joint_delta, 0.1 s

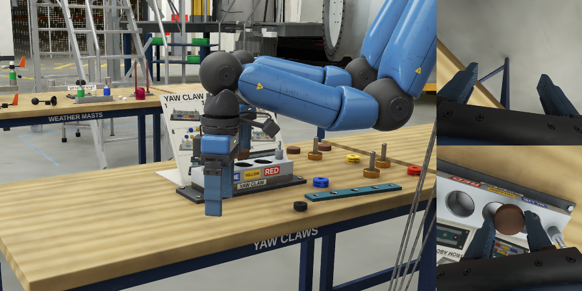R joints -12 19 82 0 -102 31, 541 -115 122, -1 0 -100, 31 95 -1, 47. L joints 25 17 91 0 -108 -25, 491 408 149, 0 0 -100, 0 100 0, 94. Torso joints 834. Base. Camera 303 1332 463, 20 -95 -22, -98 -21 1

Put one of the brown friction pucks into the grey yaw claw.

R493560397501548506490 L500499501500499500500 B500500500
